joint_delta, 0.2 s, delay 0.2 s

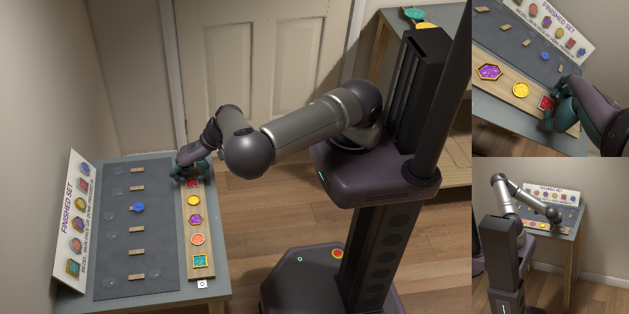R joints -31 82 -62 122 140 70 -106, 473 -107 865, 3 4 -100, 100 -2 3, 19, tips 17 23 107, 17 71 108, 7 44 72, -10 41 62, -22 40 58. Torso joints 767. Base. Camera 486 878 1917, -10 -71 -70, -99 15 -1

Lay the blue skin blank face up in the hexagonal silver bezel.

R457469475421431402610499i500500500m500500501r500500503l501499501 T499 B500500500
